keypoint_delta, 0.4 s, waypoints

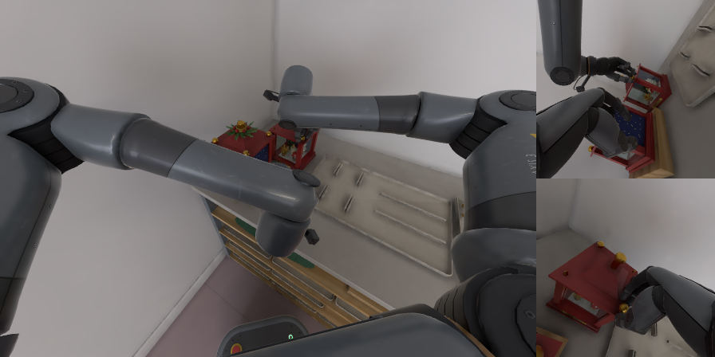R 119 349 536, 0 100 0, 64 0 77, 25, tips 17 27 124, 25 68 124, 6 67 124, -13 40 67. L 10 372 335, -32 76 56, -34 46 -82, 17, tips 17 -23 124, 25 -69 125, 6 -44 75, -13 -40 67. Base. Camera 518, 0 72 69, 100 0 0

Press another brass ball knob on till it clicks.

R499481501506500506494501491t500505500i500496500m500495500r500501500 L500500499501498504498502497t500499499i500500500m500500500r500501500 B500500500
